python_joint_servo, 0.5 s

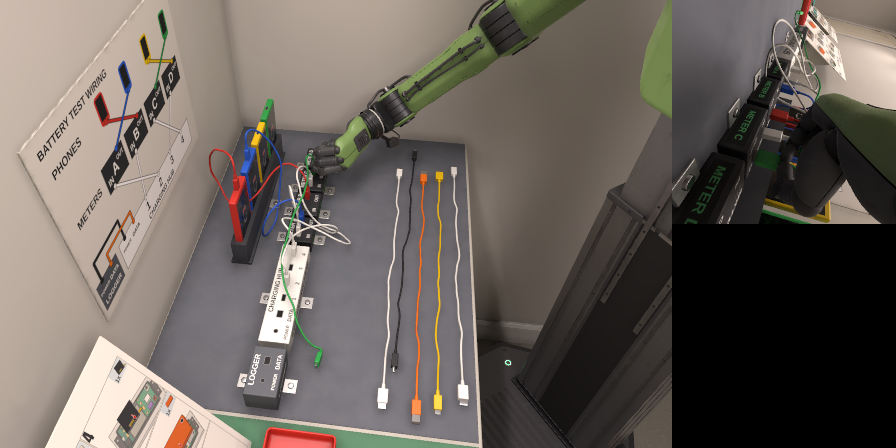R joints -21 41 50 49 -33, 345 -535 64, 79 -50 -36, 56 82 8, 0, tips 16 36 107, 19 51 108, 7 45 63, -10 43 56. Torso joints 883. Base. Camera 720 280 824, -33 -61 -73, -88 47 0
arm.servo_j([-0.360, 0.720, 0.870, 0.849, -0.584])
arm.gripper.move(0.000)
arm.move_thumb(0.016, 0.036, 0.107)
arm.move_index(0.019, 0.051, 0.108)
arm.move_middle(0.007, 0.045, 0.063)
arm.move_ring(-0.010, 0.043, 0.056)
torso.move(0.883)
base.move(0.000, 0.000, 0.000)

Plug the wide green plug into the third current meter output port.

arm.servo_j([-0.350, 0.706, 0.850, 0.842, -0.595])
arm.move_thumb(0.019, 0.048, 0.100)
arm.move_index(0.022, 0.040, 0.101)
arm.move_ring(-0.010, 0.042, 0.056)
